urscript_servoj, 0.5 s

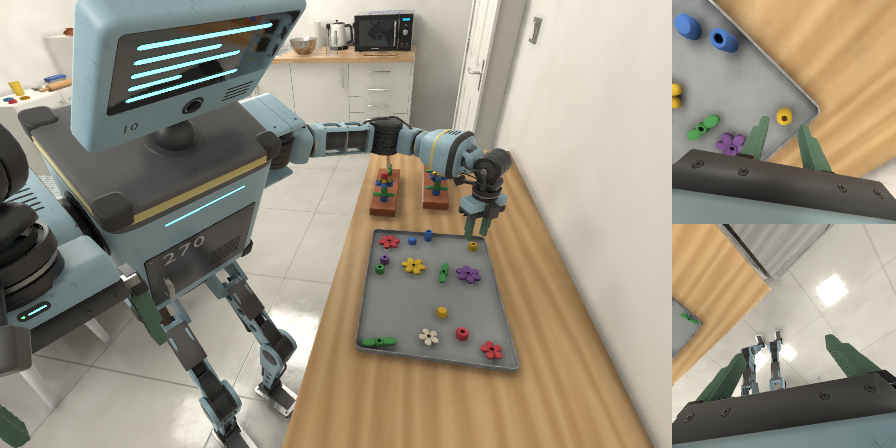R joints 11 139 39 107 137 -86 41, 420 -269 1145, 0 0 -100, 0 -100 0, 110. L joints 95 70 -66 76 -98 88 -26, 512 561 841, 0 0 -100, 51 86 0, 40. Torso joints 379. Base. Camera 712 -247 1429, -54 61 -58, 77 64 -5
servoj([0.1891, 2.4269, 0.6882, 1.8762, 2.3916, -1.5013, 0.7158]) # right
rq_move(0) # right
servoj([1.6520, 1.2148, -1.1586, 1.3185, -1.7115, 1.5412, -0.4615]) # left
rq_move(161) # left
set_torso([0.379])
set_base([0.000, 0.000, 0.0000])

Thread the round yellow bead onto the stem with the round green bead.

servoj([1.5999, 1.1990, -1.1693, 1.2928, -1.7187, 1.4736, -0.4694]) # left
set_base([0.000, 0.000, -0.0001])
